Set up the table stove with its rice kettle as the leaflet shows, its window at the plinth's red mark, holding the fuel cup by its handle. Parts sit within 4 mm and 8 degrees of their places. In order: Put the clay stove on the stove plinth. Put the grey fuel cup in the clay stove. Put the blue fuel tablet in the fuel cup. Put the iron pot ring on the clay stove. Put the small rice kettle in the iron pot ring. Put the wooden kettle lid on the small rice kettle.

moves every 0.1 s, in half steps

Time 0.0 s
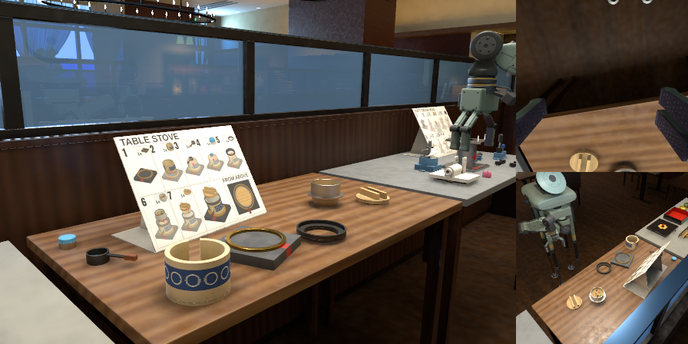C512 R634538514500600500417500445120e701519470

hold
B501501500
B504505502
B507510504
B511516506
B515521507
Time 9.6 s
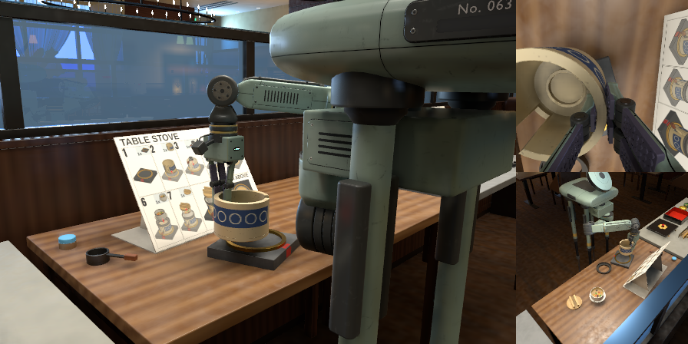C512 R480565490500600498431501572009e568516483

R554502571500566496500e537482471
R554506566499554498500e532492476
R547512561499542498500e525500484
R532518542499524498500e513506495
R512518518e504508503
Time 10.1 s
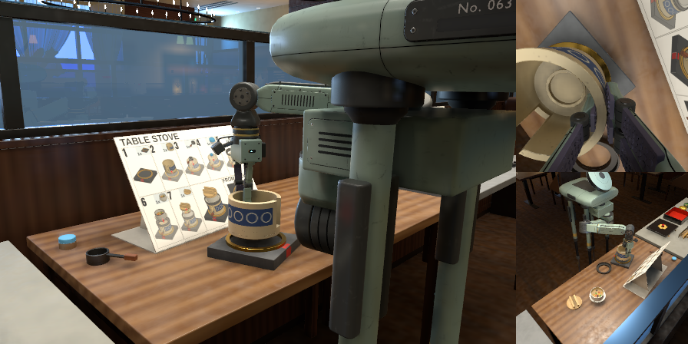C512 R490568504500600498463501593009e576515477

R504510503e497504504
R500500500499500498500e496500502
Re496498502
R500496500497500499500
hold
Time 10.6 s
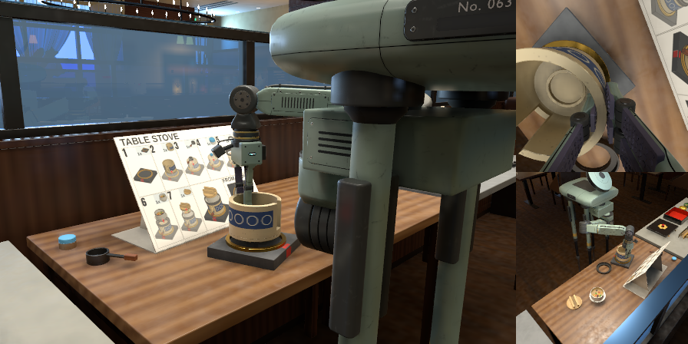C512 R491570505500600499463501593009e576516478

R504504498497502499500
R505512497497504499500
R504516498
R502514499
R500510500
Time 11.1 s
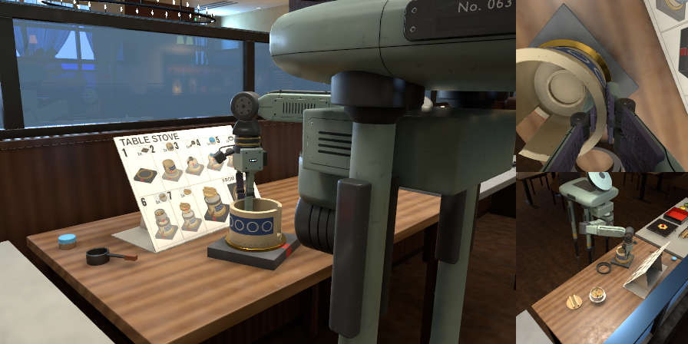C512 R491574505500600498465502594009e577518478

R500508500
R500504500497500499500
hold
hold
R500496500
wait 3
R500500500500500500519
hold
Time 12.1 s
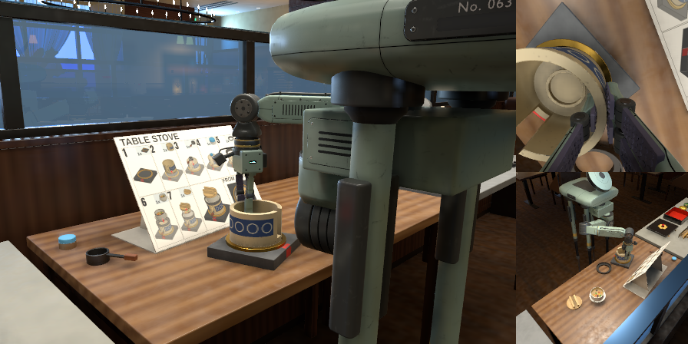C512 R491575505500600498465502594009e577518478

hold
hold
hold
hold
hold
hold
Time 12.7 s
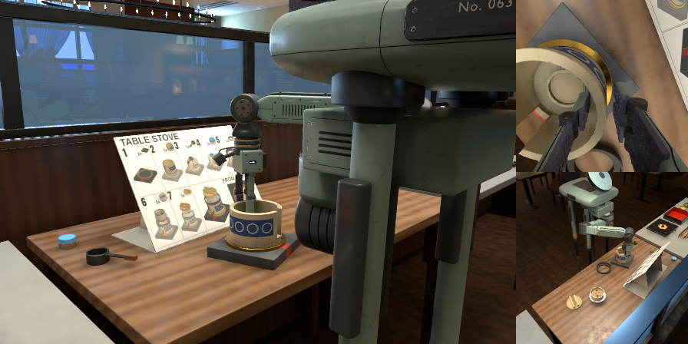C512 R491575505500600498465502594028e577518478

R502488499
R502472499
R500448500
R494434497500498500506
R476440486500486500500
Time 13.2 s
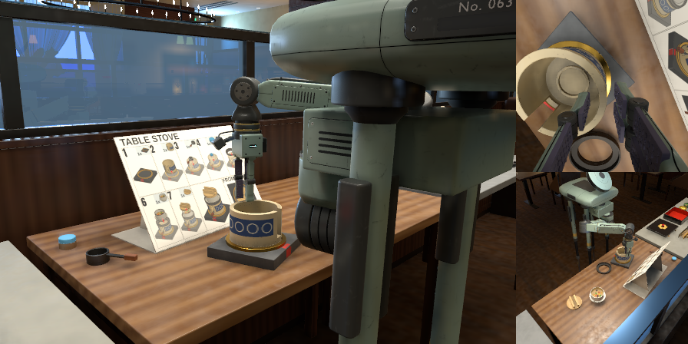C512 R491563504500600498463502593032e576515477

R454458475500472500500e462480514
R440482469500454500500e453492523
R436496466500440500500
R442508468501434502500
R447510469499434503500
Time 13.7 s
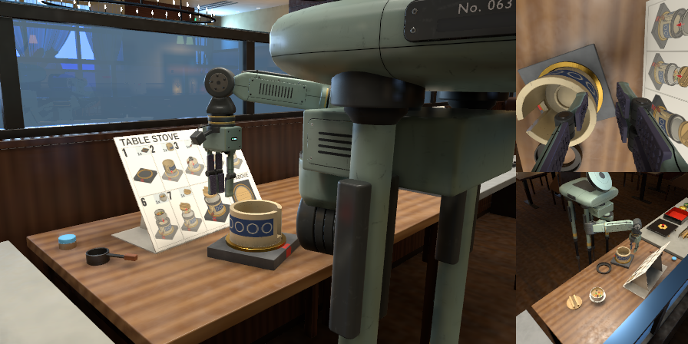C512 R476561496500600499424501565034e565515484

R448512471499434503500e454522529
R448514471501432502500e451520527
R447516469501432502500e450520525
R448514471501432502500
R449514473500434500500
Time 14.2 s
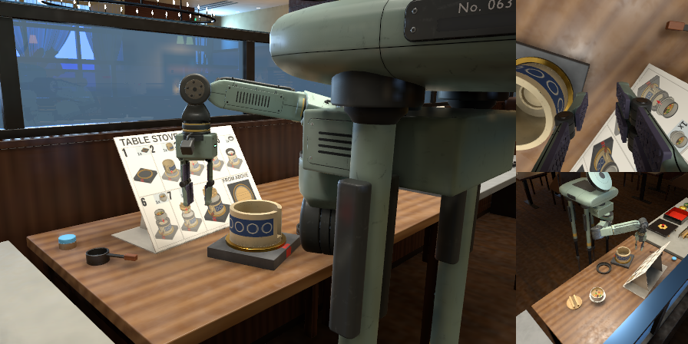C512 R462564488500600499400500508034e552521491

R448514471500432500500
R451514472501434502500e448522517
R451514472501434502500e446518513
R448516471501432502500e445518512
R448516471501434502500e444520510
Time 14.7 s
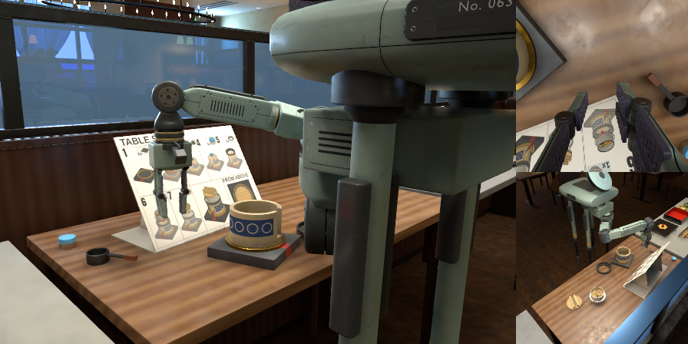C512 R448568481500600500414500449034e537526495

R448516471498432501500e447504503
R448518471500432500500e451488497
R448522471501430502500e449500498
R448528471501434502500e446518502
R448538471501446502500e446528502
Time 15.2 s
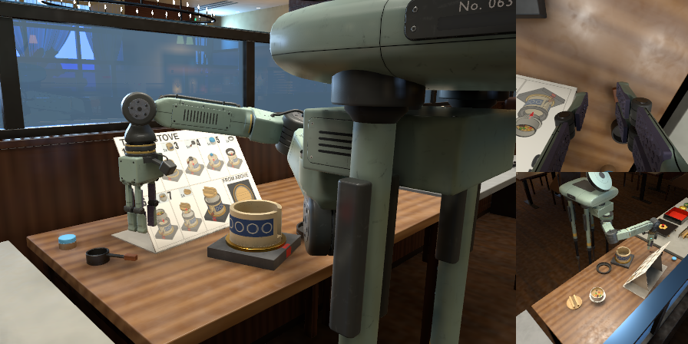C512 R436573474501600500455500410034e522528496

R454544475501460502500e453528501
R470540482500476500500e470520500
R486530491500490500500e487512500
R496514497e499512503
Re501506502
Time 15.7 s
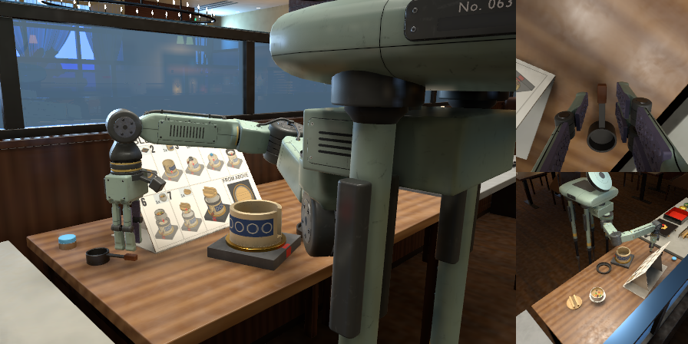C512 R429582470501600500474500403034e514533496

hold
R500500500
R500502500
R500510500
R500520500
R503534501
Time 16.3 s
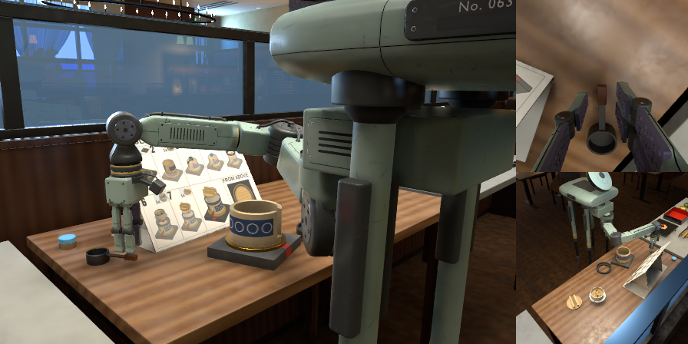C512 R429583470500600500474500403034e514535496

R503540501
R500534500
R499524498
R500512500
hold
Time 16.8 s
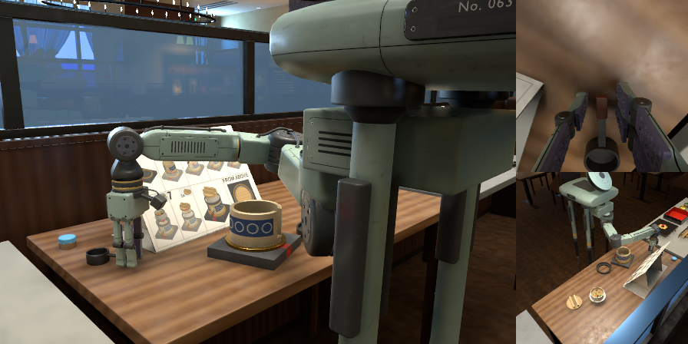C512 R429592470500600500474500403034e515539497

hold
R500500500500500500466
hold
hold
hold
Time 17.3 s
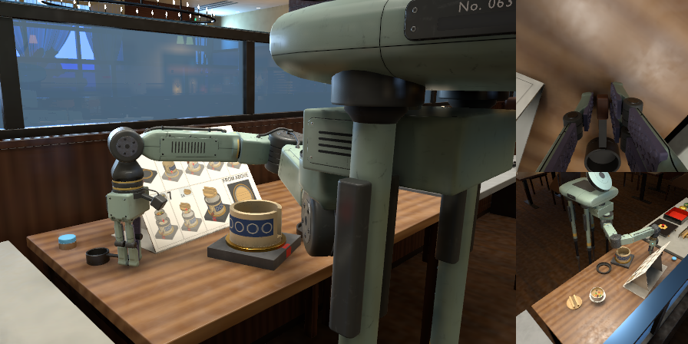C512 R429592470500600500474500403020e515539497

hold
hold
hold
hold
hold
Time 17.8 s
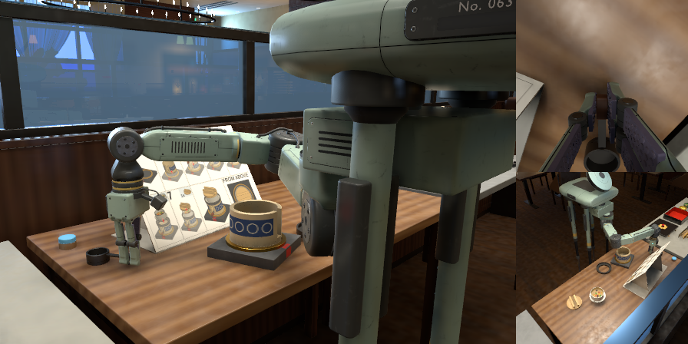C512 R429592470500600500474500403012e515539497

hold
R500486500e504484498
R503468501
R514442501
R531422504
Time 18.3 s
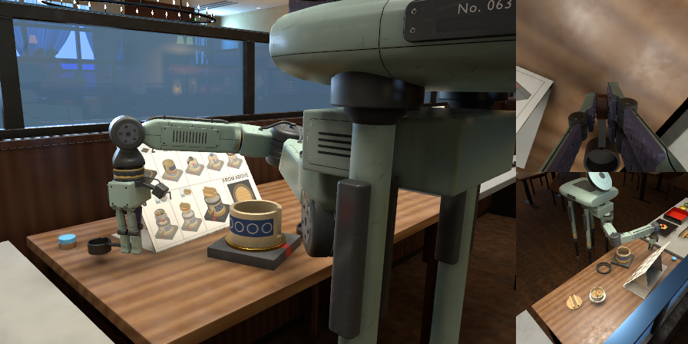C512 R431583470500600500474500403012e516535496

R559420509499504503500
R583432514e581468499
R600448517500506500500
R606456516500508500500e609466487
R610464514499508498500e617462478
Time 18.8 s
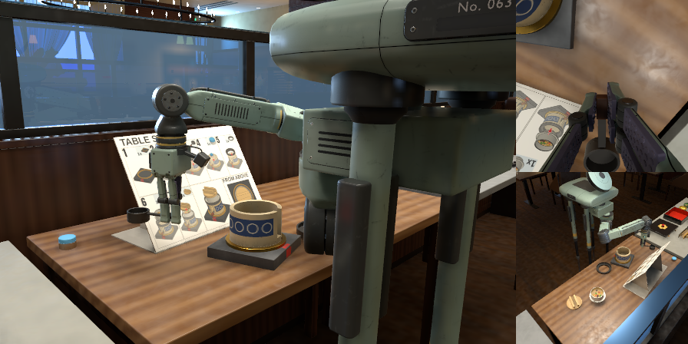C512 R452569473499600500470500405012e538527495

R611468515499508498500e615474472
R608470515499508498500e607496472
R611470517500506500500e611486456
R609470516500506500500e613478444
R611468515499508498500e609488441
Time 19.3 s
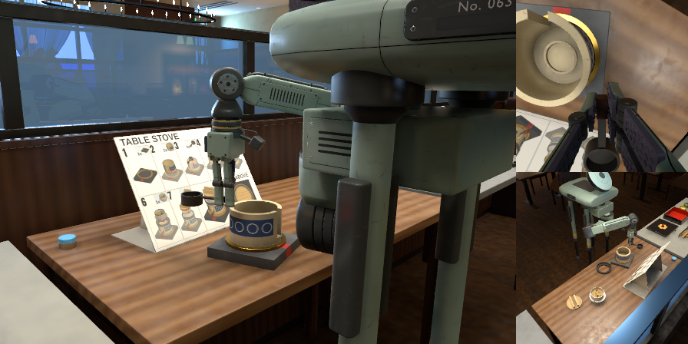C512 R484560478499600500463500407012e569522485

R610470514499508498500e603492433
R611474515499508498500e600488421
R611484517500506500500e599492410
R607500517500504500500e589500409
R582526513500504500500e569510426
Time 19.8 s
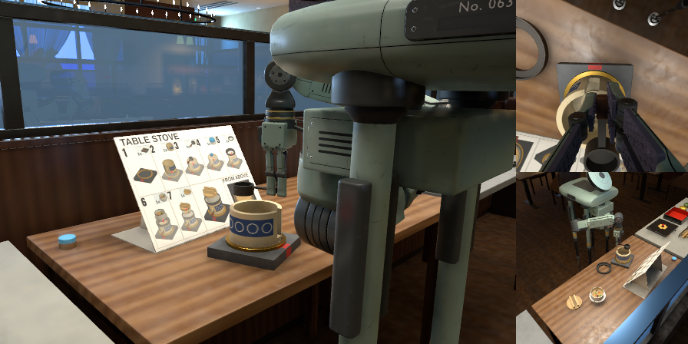C512 R512557482499600500458500409012e595521464

R552546508e546502441
R525544505e526500463
R510532501e512504484
R503516501
hold
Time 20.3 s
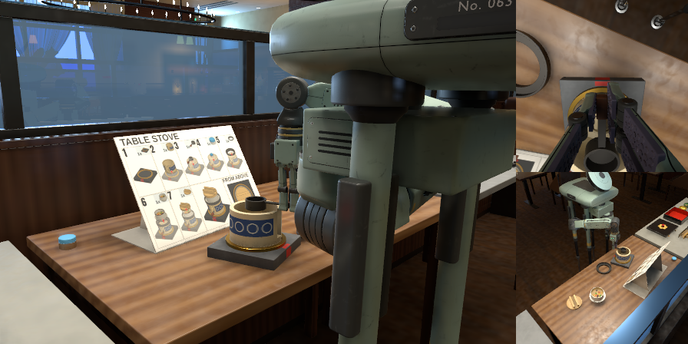C512 R517565482500600500457500409012e601522456

hold
hold
R500510500
R499526498
R499542498
R499550498
